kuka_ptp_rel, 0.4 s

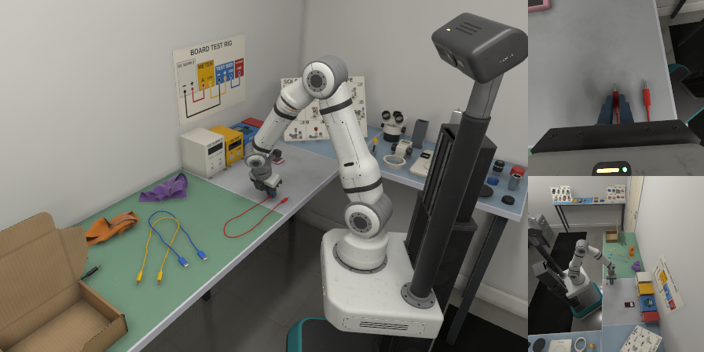R joints 30 21 129 -42 41 129, 352 -280 15, -24 -36 -90, -83 56 0, 10. Torso joints 385. Base. Camera 299 905 800, 6 -86 -51, -100 -8 2

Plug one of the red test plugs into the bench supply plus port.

PTP_REL {A1 0.15, A2 -2.66, A3 -0.49, A4 0.92, A5 0.99, A6 -5.50}
GRIP(0.0)
